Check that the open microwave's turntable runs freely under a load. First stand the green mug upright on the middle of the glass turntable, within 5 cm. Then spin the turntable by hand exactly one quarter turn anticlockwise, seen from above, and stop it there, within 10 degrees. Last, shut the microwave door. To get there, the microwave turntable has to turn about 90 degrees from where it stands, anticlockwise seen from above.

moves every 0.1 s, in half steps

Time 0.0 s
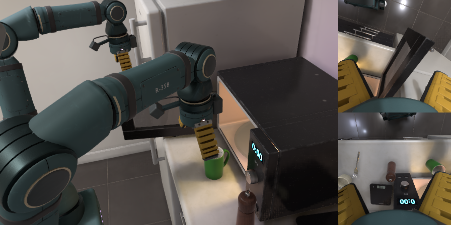C533 R506606380500600500466500594087e449557318 L450604486500600500466500594087e378557442

hold
R500504504498496498500
R499510510499492494500
R499522524495482487500
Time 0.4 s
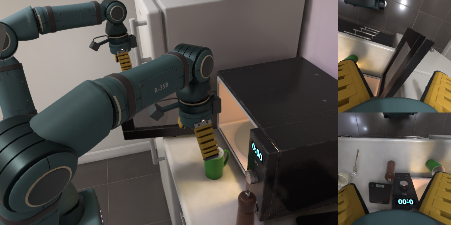C533 R506607382503600499462502593087e449557318 L450604486500600500466500594087e378557442

R498534536492472481500
R497544548487462476500
R498554556483454474500
R498556558481452474500
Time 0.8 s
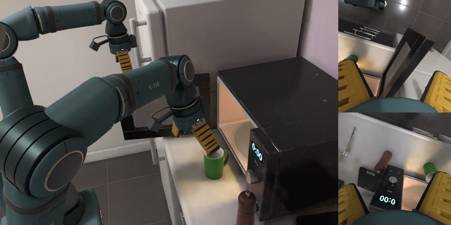C533 R505617393522597492439520577087e451557323 L450604486500600500466500594087e378557442

R498556558477450473500
R496554554475452475500
R496554554470452477500
R498552552468454478500
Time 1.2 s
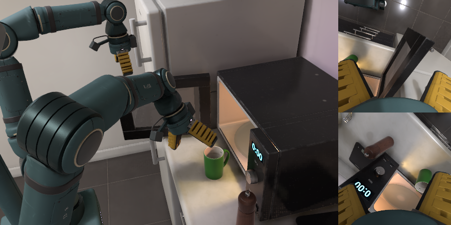C533 R505629404543589485422545544087e455559335 L450604486500600500466500594087e378557442

R496552552464454478500
R496552550462458480500
R497552548460458481500
R499550548460460483500
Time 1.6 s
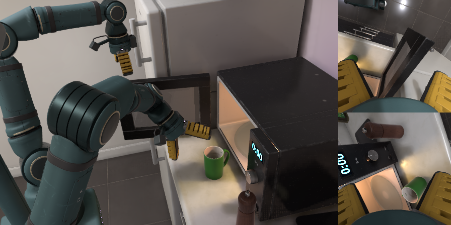C533 R504640415561576478423563502087e459563351 L450604486500600500466500594087e378557442

R497548546460460483500
R497548544458462483500
R497548544453464485500
R497548544451466485500
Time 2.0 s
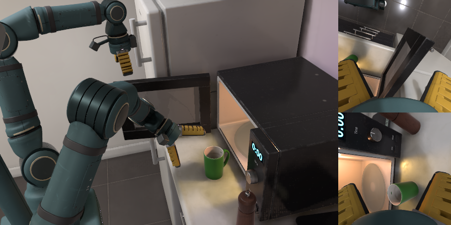C533 R503650425576560474435565461087e459570368 L450604486500600500466500594087e378557442

R497548542451468485500
R498548540451468485500
R498548540451470487500
R496548540449472484500
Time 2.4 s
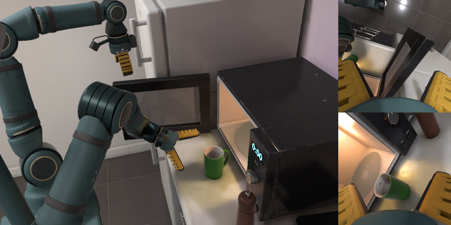C533 R503661434588541474455550426087e457581384 L450604486500600500466500594087e378557442

R496546540447472484500
R498546540447474484500
R498548538448476482500
R496546536450478482500
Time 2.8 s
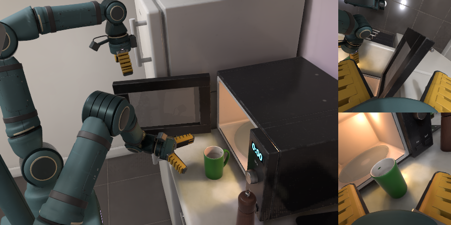C533 R502671442596519479475521405087e452594398 L450604486500600500466500594087e378557442

R496538532456482483500
R497528524467486488500
R498520514479492492500
R499510506489496495500e501516508
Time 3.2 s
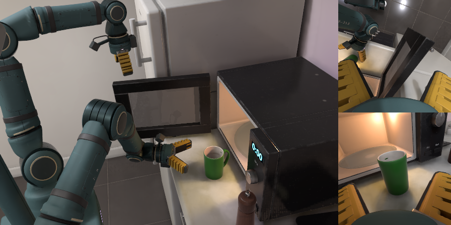C533 R501676446599507484484500401087e448603406 L450604486500600500466500594087e378557442

R500504504
hold
hold
R502500498
R508502497500498500500
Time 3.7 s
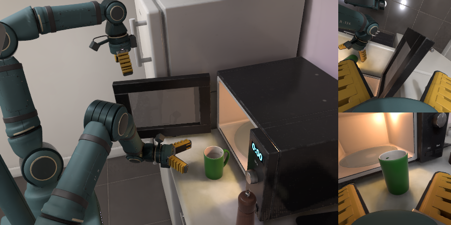C533 R502677447599507485485500401087e449604406 L450604486500600500466500594087e378557442

R519504496
R535508494500496498500
R549512493500494496500
R553512492500494498500
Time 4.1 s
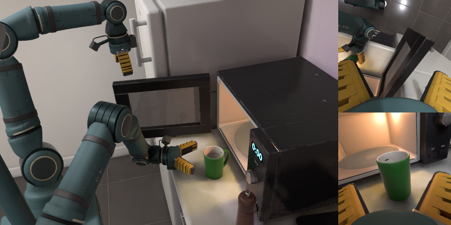C533 R509678446599505488488500401087e452606406 L450604486500600500466500594087e378557442

R551508492500494498500
R545504493500494498500
R539504494
R527500497
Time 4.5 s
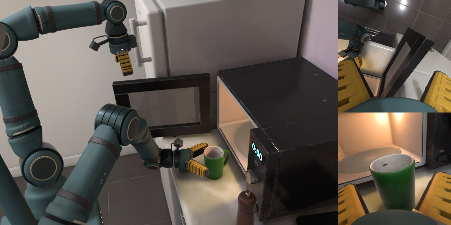C533 R519680444600504491491500400087e456607404 L450604486500600500466500594087e378557442

R516500498500498498500
R508500499
hold
hold
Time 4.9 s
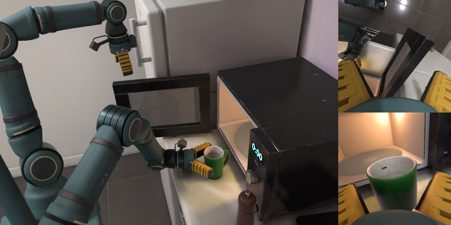C533 R521680444600503492492500400087e457608404 L450604486500600500466500594087e378557442

R498500500500500500460
R498500500500500500460
R500500500500500500460
hold
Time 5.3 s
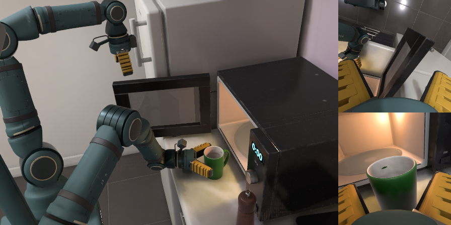C533 R521680444600503492492500400082e457607404 L450604486500600500466500594087e378557442

hold
R500500500500500500460
R500500500500500500490
R500500500500500500490
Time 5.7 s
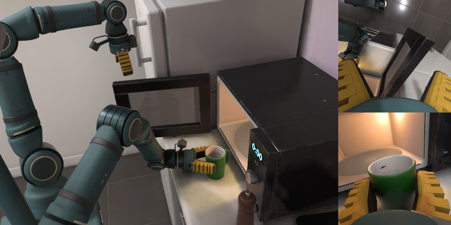C533 R521680444600503492492500400059e457608404 L450604486500600500466500594087e378557442

R500498500500500500490
R500490500500500500490
R500480502
R500462502
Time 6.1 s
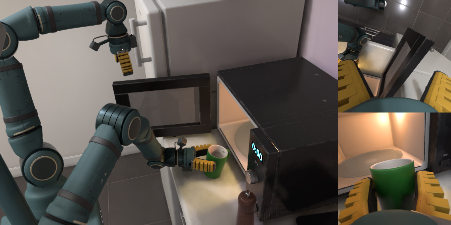C533 R521677444600503492492500400058e457606404 L450604486500600500466500594087e378557442

R502448502
R504438504500500500490
R503440506500500502460
R504460504500500500460
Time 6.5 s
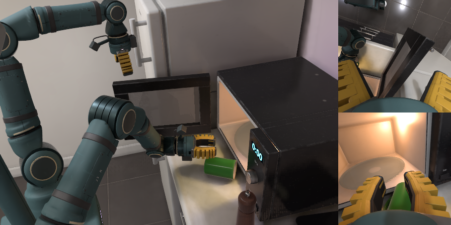C533 R521664445600504492492500400020e455598400 L450604486500600500466500594087e378557442

R502484502500500500468
hold
hold
R500502500501500506540
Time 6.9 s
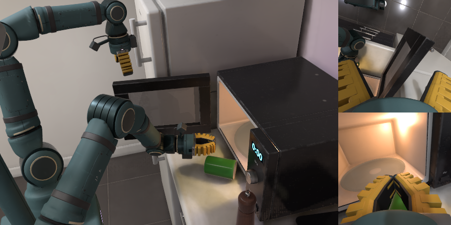C533 R522664445600504492492500400000e455596399 L450604486500600500466500594087e378557442

R502504498505502513540
R506506497508504523540
R508510497510506533540
R511512495511506542540
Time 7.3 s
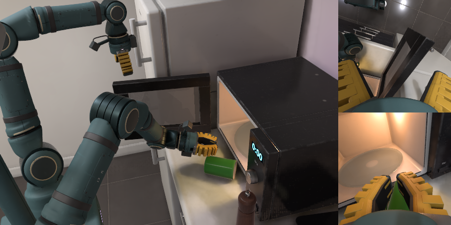C533 R523665445597524490488504401021e458593395 L450604486500600500466500594087e378557442

R511516495513508548540
R511516495514508552540
R510516497516508552537
R511516495517508550500
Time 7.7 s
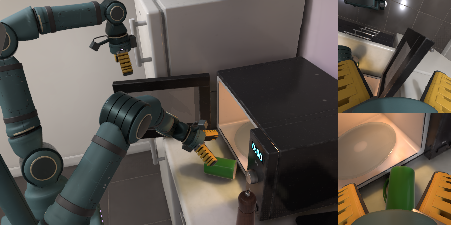C533 R525669444580559489480509402087e467589386 L450604486500600500466500594087e378557442

R511516495516508552500
R511514495514508552500
R511514495514508552500
R511514495516508552500
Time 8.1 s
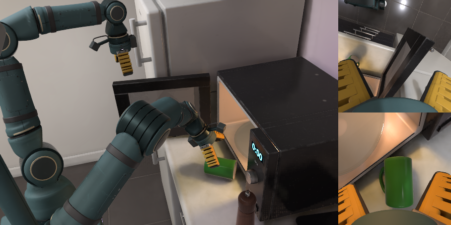C533 R527672443552585493470510405087e477590376 L450604486500600500466500594087e378557442

R513514495517508550500
R511514495513506546500
R508512497512506540500
R504510498509504527500
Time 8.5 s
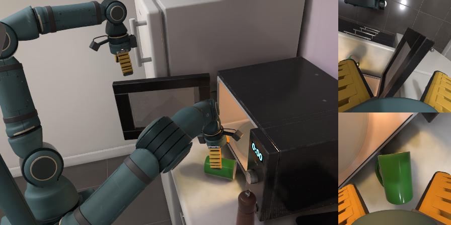C533 R529675442523597500463509408087e487597369 L450604486500600500466500594087e378557442

R502506498506502517500
R500504498503500508500
hold
hold
hold
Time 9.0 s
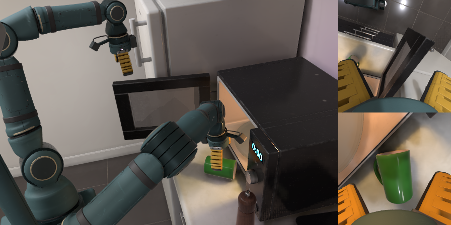C533 R529675442517598502462508408087e490599368 L450604486500600500466500594087e378557442

R502506500500500502500
R504512498501500506500
R506524499505498511500
R508532499506498515500
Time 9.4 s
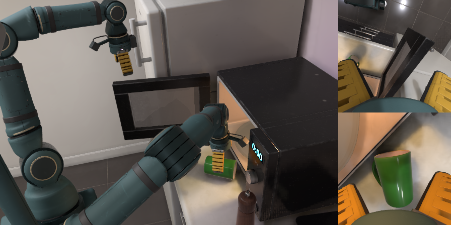C533 R530679442512599504463508408087e492602367 L450604486500600500466500594087e378557442

R508538499506498515500
R506536499505498511500
R504532500503498506500
R502526502
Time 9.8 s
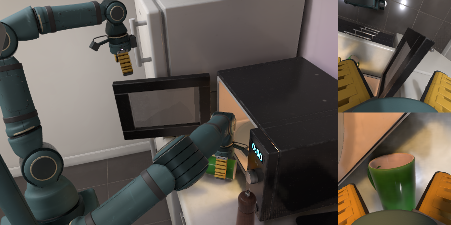C533 R532686442504600507463508407087e495608366 L450604486500600500466500594087e378557442

R500520502
R500512500
R500506500
hold
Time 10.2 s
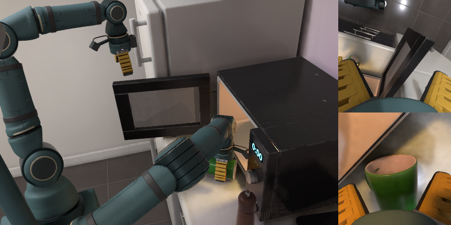C533 R532689442504600507463508407087e496610367 L450604486500600500466500594087e378557442

hold
R500500500500500500460
R500500500500500500460
R500500500500500500460
hold
R500500500500500500460
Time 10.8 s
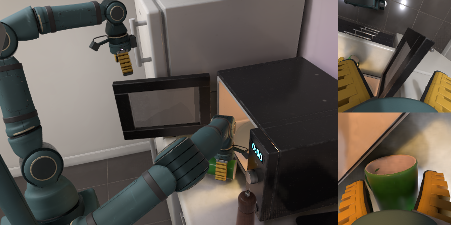C533 R532689442505600507463508407063e496610367 L450604486500600500466500594087e378557442

R500500500500500500460
R500500500500500500490
R500498500500500500490
R498492500500500500490
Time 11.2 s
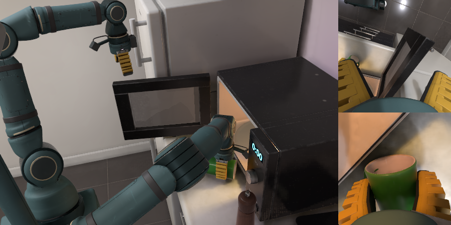C533 R532688442505600507463508407061e496609367 L450604486500600500466500594087e378557442

R494484499499500494500
R490476501495498487500
R488472503494496477490
R487474505491496469490e468456513
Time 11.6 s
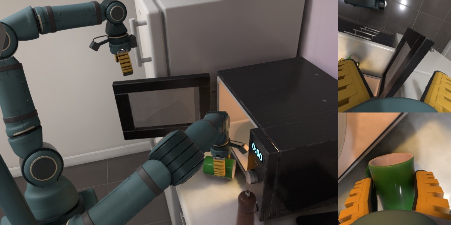C533 R530684442514599505465509407056e493604368 L450604486500600500466500594087e378557442

R487474505490494463490e464456520
R487478505490494465460
R492486503494498477460
R498496500497500492460
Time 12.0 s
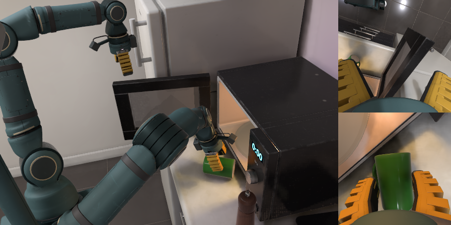C533 R527679443536593500471511405048e485596371 L450604486500600500466500594087e378557442

R502500498500500500460
R500502500500500500470
hold
hold
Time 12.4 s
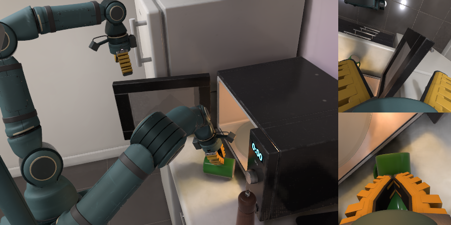C533 R527678443537593500471512405000e485595371 L450604486500600500466500594087e378557442

hold
hold
R502510498502500504540
R502510498505500509540
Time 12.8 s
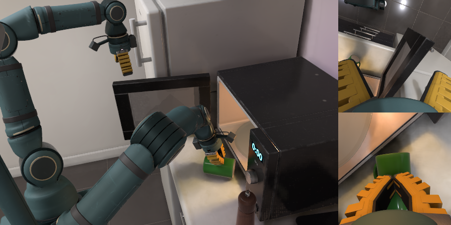C533 R527678443536593501470512405000e485595371 L450604486500600500466500594087e378557442

R504510496509498513540
R504508496512498517540
R504506496514498522540
R504502496516498522534
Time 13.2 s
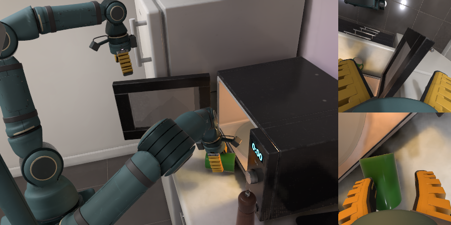C533 R528679442525596509470516406069e490597366 L450604486500600500466500594087e378557442

R504500496516498522500
R506502497514500522500
R506516501510500517500
R504528502509500511500
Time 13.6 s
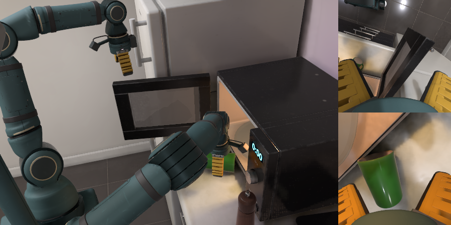C533 R529681442511598518468520408087e495601360 L450604486500600500466500594087e378557442

R503540506
R503544508
R503542510
R503536508
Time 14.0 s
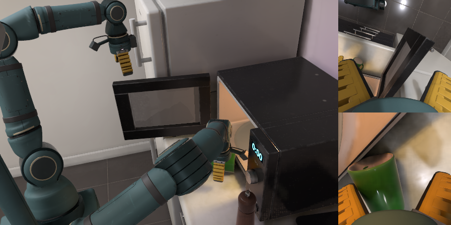C533 R530688444509597521467523408087e497606362 L450604486500600500466500594087e378557442

R502534502
R502524500
R500516498498500502460
R500512498498500502460
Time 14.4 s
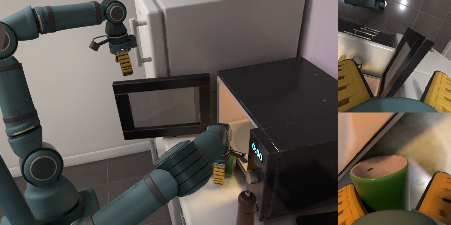C533 R530692444509597522467523408087e497609363 L450604486500600500466500594087e378557442

R500510498498500502460
hold
hold
R498504498498500500460
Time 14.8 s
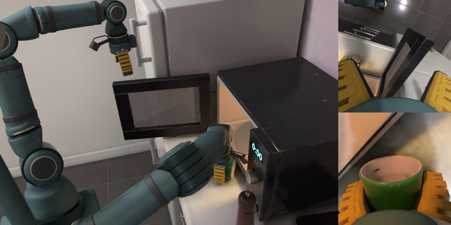C533 R530692444508597521467523408067e498609363 L450604486500600500466500594087e378557442

R500504498498500500490
R500506500498500500490
R500506500498500500490
hold
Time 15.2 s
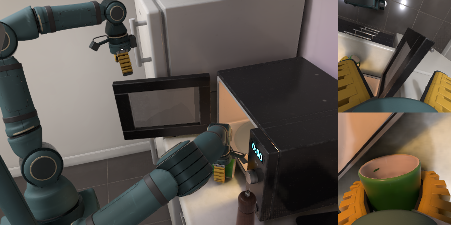C533 R530692444509598520467522408064e497609363 L450604486500600500466500594087e378557442

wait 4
R498502498
R498496498
R496486500498498496500
R494476501497498490500
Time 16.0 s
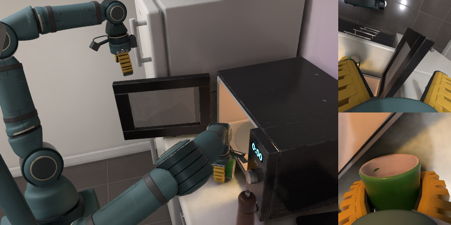C533 R530691444509598520468522408063e497608363 L450604486500600500466500594087e378557442

R492472501494498479490
R490472503491498469490
R490472503490498465490
R492472503488498462500
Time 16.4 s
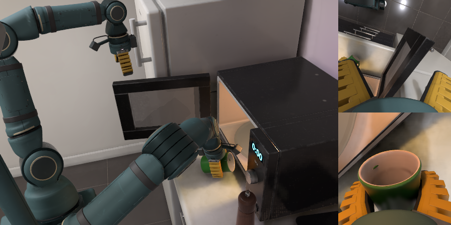C533 R528686444528595515474523406063e489598368 L450604486500600500466500594087e378557442

R492474503488498462500
R491474505488498462500
R491474505488498462500
R494474503488498460500
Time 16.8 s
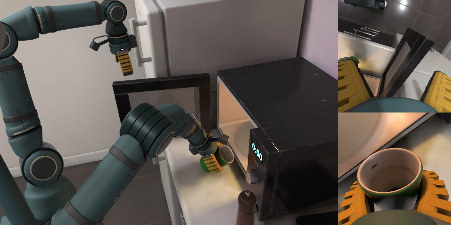C533 R526680445554584508482521404063e478590376 L450604486500600500466500594087e378557442

R494476503488498462500e456486535
R494476503488498462500e462494534
R496478504488498462500
R497478506488498462500
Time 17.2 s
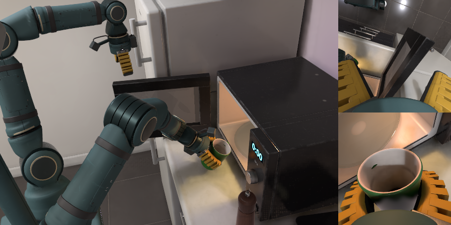C533 R525675446575566502489517402063e469588383 L450604486500600500466500594087e378557442

R497478506488498462500
R498478504488498462500
R500480504488498462500
R500482504488498462500
